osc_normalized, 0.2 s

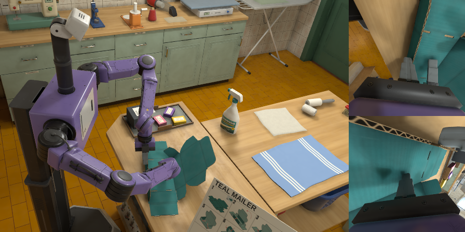R 479 36 868, -13 62 -77, -48 64 60, 0. L 381 39 915, 7 -19 -98, 98 21 3, 0. Base. Camera 495 -1104 2111, 0 79 -62, 99 7 9

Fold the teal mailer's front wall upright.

[0.000, 0.000, 0.000, 0.000, 0.000, 0.000, 1.00, 0.087, 0.019, -0.039, -0.156, -0.040, -0.002, 1.00, 0.000, 0.000, 0.000]
